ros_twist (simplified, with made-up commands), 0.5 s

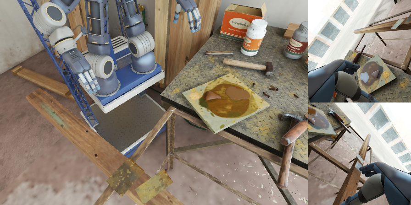R 452 -261 252, 0 0 -100, 100 0 0, 81, tips 13 -10 103, 18 89 104, 3 90 105, -11 90 102. L 507 145 325, 0 0 -100, -100 0 0, 81, tips 13 10 103, 18 -89 104, 3 -89 105, -11 -90 102. Camera 981 -374 679, -53 38 -76, 64 77 -6

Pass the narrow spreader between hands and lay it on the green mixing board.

right_twist: {linear: {x: 0.037, y: 0.009, z: -0.016}, angular: {x: -0.02, y: 0.18, z: 0.34}}
right_gripper: {position: 0.056}
right_thumb: {thumb_x: 0.000, thumb_y: 0.035, thumb_z: 0.001}
right_index: {index_x: 0.000, index_y: -0.035, index_z: 0.002}
right_middle: {middle_x: 0.000, middle_y: -0.031, middle_z: 0.000}
right_ring: {ring_x: 0.000, ring_y: -0.029, ring_z: 0.000}
left_twist: {linear: {x: 0.000, y: 0.000, z: 0.001}, angular: {x: 0.00, y: 0.00, z: 0.00}}
left_gripper: {position: 0.081}
left_thumb: {thumb_x: 0.000, thumb_y: 0.000, thumb_z: 0.000}
left_index: {index_x: 0.000, index_y: 0.000, index_z: 0.000}
left_middle: {middle_x: 0.000, middle_y: 0.000, middle_z: 0.000}
left_ring: {ring_x: 0.000, ring_y: 0.000, ring_z: 0.000}
